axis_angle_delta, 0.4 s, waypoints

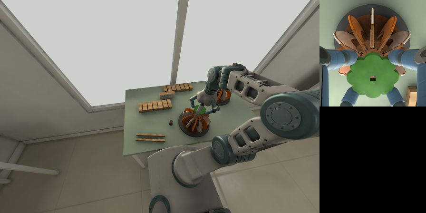R 350 -173 177, 0 1 -100, 72 70 0, 70, tips 0 -44 157, 44 0 157, 0 46 157, -45 0 157. Base. Camera 13 149 724, 59 -11 -80, -18 -98 0

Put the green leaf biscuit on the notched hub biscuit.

position: -0.3 -0.1 -2.2; rotation: 0.29 -0.51 -0.81 1.2; gripper: 5.5; thumb: 0.0 1.0 -0.3; index: -1.5 0.0 -0.4; middle: 0.0 -1.7 -0.5; ring: 1.7 0.0 -0.4
base: 0.0 0.0 0.0
